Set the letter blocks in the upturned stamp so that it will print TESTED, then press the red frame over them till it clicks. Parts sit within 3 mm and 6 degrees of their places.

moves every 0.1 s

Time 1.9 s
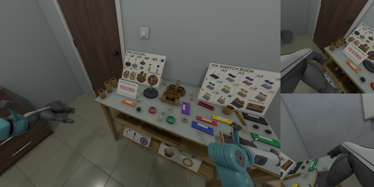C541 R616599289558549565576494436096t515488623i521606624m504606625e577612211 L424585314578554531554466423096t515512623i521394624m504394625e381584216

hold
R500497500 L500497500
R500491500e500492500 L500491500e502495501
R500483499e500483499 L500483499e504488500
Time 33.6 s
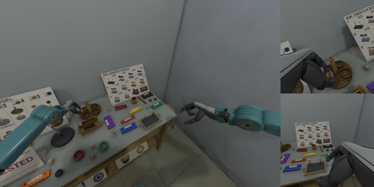C541 R558599322433574499498500600034t515513625i515580625m506544574e635538247 L401622350526592530551513415008t515470624i516439626m506456563e385588244

hold
L504502488503500502500
L508505475506500503500
L510507470507500504500
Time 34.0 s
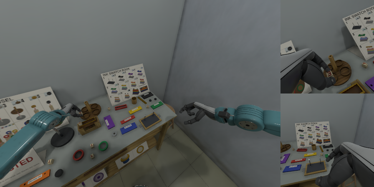C541 R559599322433574499498500600034t515513625i515580625m506544574e635538247 L403623345524591533551518416008t515470624i516439626m506456563e385589238

L509508473506500504500
L507511482504500503500
L504513491503500502500
L501510497
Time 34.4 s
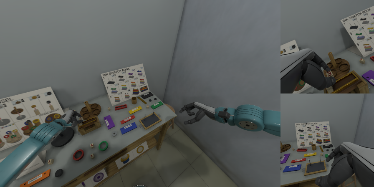C541 R559599322433574499498500600034t515513625i515580625m506544574e635538247 L405628338519590540550526417008t515470624i516439626m506456563e388593228

hold
hold
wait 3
L501499501
hold
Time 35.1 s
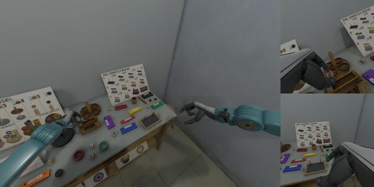C541 R559599322433574499498500600034t515513625i515580625m506544574e635538247 L405628338519590540550526417008t515470624i516439626m506456563e388594228

hold
hold
L500502500
L500504500501498501500
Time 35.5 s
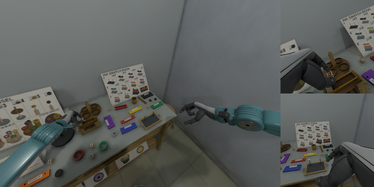C541 R559599322433574499498500600034t515513625i515580625m506544574e636538247 L406628338519590540550526417008t515470624i516439626m506456563e388594228

L501505500
L501506500
L500506500
L500506500
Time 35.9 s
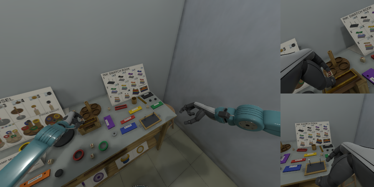C541 R559599322433574499498500600034t515513625i515580625m506544574e635538247 L406630338518589541551527418008t515470624i516439626m506456563e390596227

L500506500
L500506500
L500506500
L500506500
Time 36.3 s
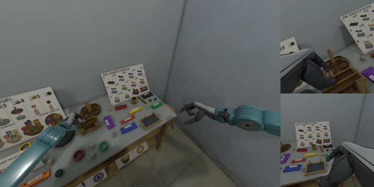C541 R559599322433574499498500600034t515513625i515580625m506544574e635538247 L406633338518589541551527418008t515470624i516439626m506456563e392597227

L500506500
L500505500
L500504500500500499500
L500502499498500498500
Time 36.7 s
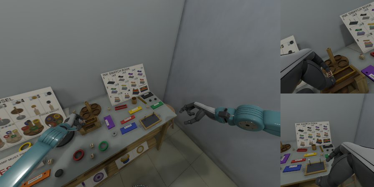C541 R559599322433574499498500600034t515513625i515580625m506544574e635538247 L406635338519589541551527418008t515470624i516439626m506456563e392597227

L500501499495500497500
L499500500492500495500
L498501502489500494500
L497502503488500493500t501488497i502514495m500499500
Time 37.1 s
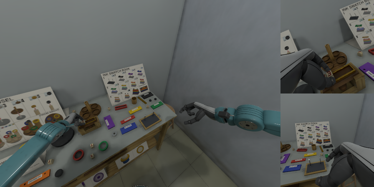C541 R559599322433574499498500600034t515513625i515580625m506544574e636538247 L405636338525592529553512416008t515470624i516438626m506456563e389594231

L497502502490500494500
L497502502493500496500
L498502501496500498500
hold
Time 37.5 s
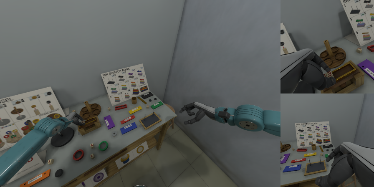C541 R559599322433574499498500600034t515513625i515580625m506544574e635538247 L405637338530593521553502415009t515471624i515439625m506455563e387591236

hold
Li502512496
L500501500t501494499i501506499
Lt500501500i500499500
L500501500
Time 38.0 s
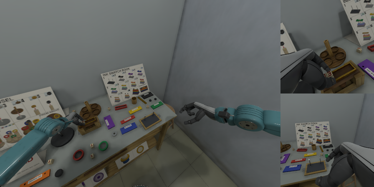C541 R559599322433574499498500600034t515513625i515580625m506544574e635538247 L404637338530593521553502415011t515472625i515438626m506455563e387592236

L500501500t500502500i500499500
Lt500502500i500498500
L500500500t500503500i500497500
L500499500t500508500i500490500m500500503
Lt500513500i500486500m500502507
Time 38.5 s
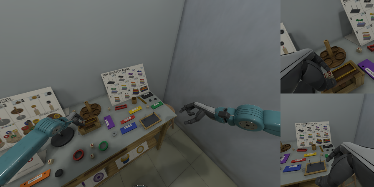C541 R559599322433574499498500600034t515513625i515580625m506544574e635538247 L404637338530593521553502415015t515475624i515435626m506455563e387592236

Li500487500m500500506
Lm500500506
Lm500500505
hold
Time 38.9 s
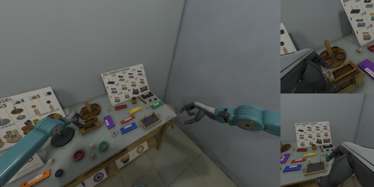C541 R559599322433574499498500600034t515513625i515580625m506544574e635538247 L404637338530593521553502415033t515486624i515421626m506456572e387592236

L500499500
L500496500m500500501
L500490500e494493501
L500481500
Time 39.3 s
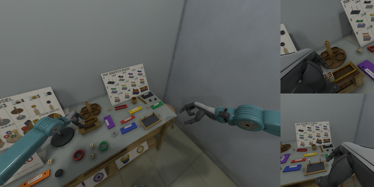C541 R559599322433574499498500600034t515513625i515580625m506544574e635538247 L405635338530593521553502415034t515487624i515420626m506456574e386590236

L499478498500503499500
L498483494500510499500
L497490491500516499500
L496495489500518499500
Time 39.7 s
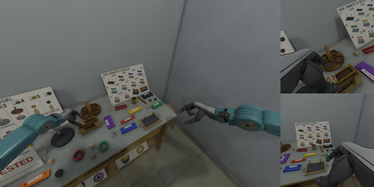C541 R559599322433574499498500600034t515513625i515580625m506544574e635538247 L404628336533593517542502409034t515487624i515420626m506456574e380583234

L496498489500519499500
L496500490500520499500
L496500490500519499500
L495500490500519499500
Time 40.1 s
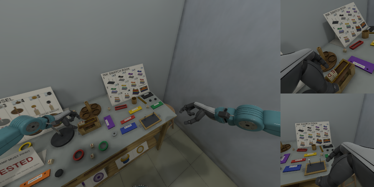C541 R559599322433574499498500600034t515513625i515580625m506544574e635538247 L402628331537593507516502401034t515487624i515420626m506456574e373573233

L496501490500519498500
L496500490500519498500
L497501490500520499500
L498500490500520499500
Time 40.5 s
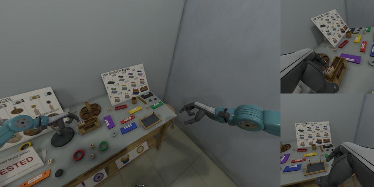C541 R559599322433574499498500600034t515513625i515580625m506544574e635538247 L401628326539592497488501401034t515487624i515420626m506456574e373571234

L498500490500520499500
L497501490499519499500
L497502490499519499500
L498502490499520499500
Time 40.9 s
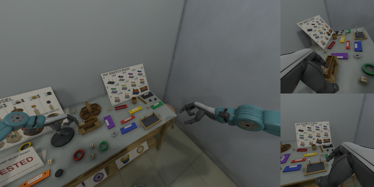C541 R559599322433574499498500600034t515513625i515580625m506544574e635538247 L399628322538591485461501408034t515487624i515420626m506456574e375574238

L498502490500520500500
L497502490499519500500
L497502489499519500500
L498501490499519499500
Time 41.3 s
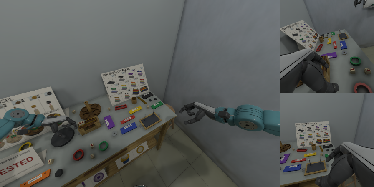C541 R559599322433574499498500600034t515513625i515580625m506544574e635538247 L398629317533591474437501423034t515487624i515420626m506456574e377576244

L498502490499519499500
L497502490499519500500
L497502490499519500500
L498501490499519500500
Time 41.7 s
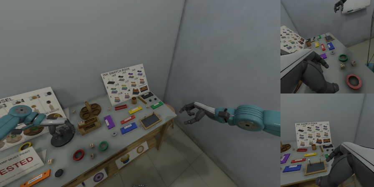C541 R559599322433574499498500600034t515513625i515580625m506544574e635538247 L397630312525590465418501443034t515487624i515420626m506456574e379577250

L498501490499519500500
L497502490499520500500
L498502490499520500500
L498502490499519500500
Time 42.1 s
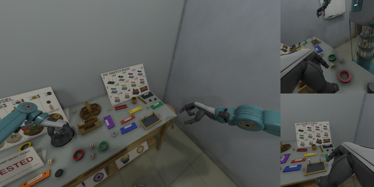C541 R559599322433574499498500600034t515513625i515580625m506544574e635538247 L395630308515590459405501469034t515487624i515420626m506456574e382577257

L497502489499519500500
L497502490499519500500
L497502490499519500500e502494510
L497502490498519501500e499490509
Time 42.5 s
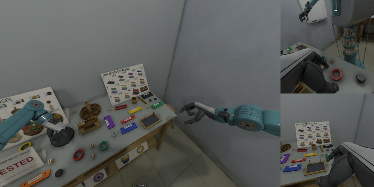C541 R559600322433574499498500600034t515513625i515580625m506544574e635538247 L394631303503589455400501496034t515487624i515420626m506456574e384576261

L496502489499519501500e497489508
L496503490499519500500e499491507
L495503490499519500500e499491507
L495503491499519500500e500493506
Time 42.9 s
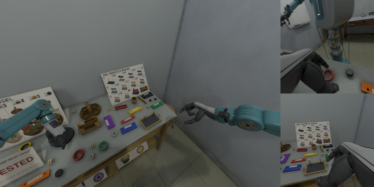C541 R559599322433574499498500600034t515513625i515580625m506544574e635538247 L391632299489589455403501524034t515487624i515420626m506456574e383571264

L495503491499519500500e500494505
L494504492499519501500e500495505
L493504493499519501500e500494505
L492505494499519501500e500494505
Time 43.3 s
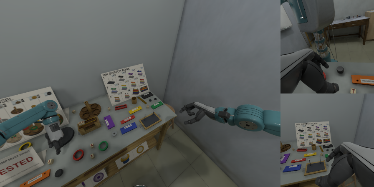C541 R559599322433574499498500600034t515513625i515580625m506544574e635538247 L388634295476588459413500550034t515487624i515420626m506456574e383569266

L491505495500519500500e500493505
L491505496500519500500e500494504
L491505497499519501500
L492506497499519501500
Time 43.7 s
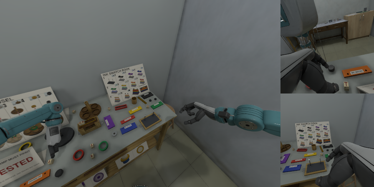C541 R559599322433574499498500600034t515513625i515580625m506544574e636538247 L384636294465587466431500572034t515487624i515420626m506456574e383567268

L492507497500519501500
L492508496500519501500
L493509497500519501500
L495510497499519501500
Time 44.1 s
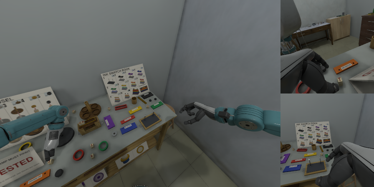C541 R559599322433574499498500600034t515513625i515580625m506544574e635538247 L381639293457587475450500587034t515487624i515420626m506456574e383568267

L497512498499516501500
L499516499500510500500
L500515500500505500500
L500508500500502500500
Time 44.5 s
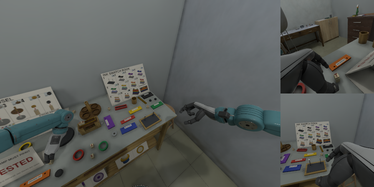C541 R559599322433574499498500600034t515513625i515580625m506544574e635538247 L379645293452587484469501595034t515487624i515420626m506456574e384570268

hold
L500500500
hold
L499501499t500498500i500502500
L496507496t500495500i500505500
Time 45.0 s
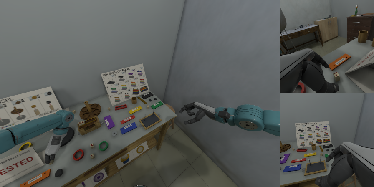C541 R559599322433574499498500600034t515513625i515580625m506544574e635538247 L379646293452587484469500595033t515487624i515421626m506456574e385570267

L493514492t500495500
L492518491t500495500i500505500
L492518491t500496500i500506500
L494515494t500496500i500506500
